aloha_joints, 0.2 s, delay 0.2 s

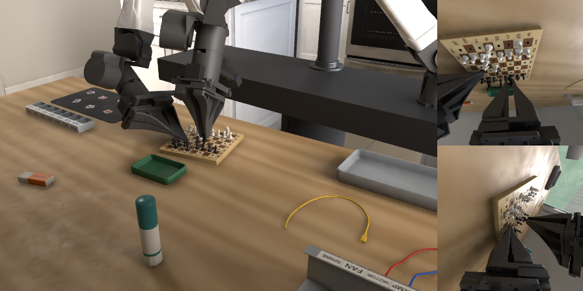R joints 12 39 120 -8 36 22, 397 -80 798, 12 85 -51, -14 52 84, 0. L joints 50 42 84 43 118 64, 390 -19 820, 47 18 -86, -30 95 3, 10. Camera 917 513 1159, -65 -62 -44, -68 74 -3
[0.869, 0.725, 1.474, 0.746, 2.067, 1.117, 0.13, 0.202, 0.684, 2.087, -0.139, 0.626, 0.391, 0.00]

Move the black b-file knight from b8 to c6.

[0.869, 0.737, 1.474, 0.748, 2.072, 1.117, 0.00, 0.202, 0.684, 2.087, -0.139, 0.626, 0.391, 0.00]
